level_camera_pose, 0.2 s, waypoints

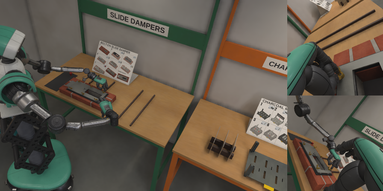R -204 1159 1169, -31 76 57, -35 -65 68, 96, tips 15 -8 124, 21 102 125, 4 103 125, -13 103 121, -27 98 105. L -231 1327 1547, 29 94 -17, -91 33 24, 0, tips 21 -44 80, 16 -52 126, 6 -44 75, -10 -40 66, -22 -39 59. Base. Camera 1397, 5 66 75, 100 -8 0
R449790542469576557465435568096t500500500i500500500m500500500r500500500l500500500 L442832637529594483409533524000t500500500i500500500m500500500r500500500l500500500 B500500500

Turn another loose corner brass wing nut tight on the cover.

Rm500501500r500501501l499503498 L442832634529594482409533525000i500501500
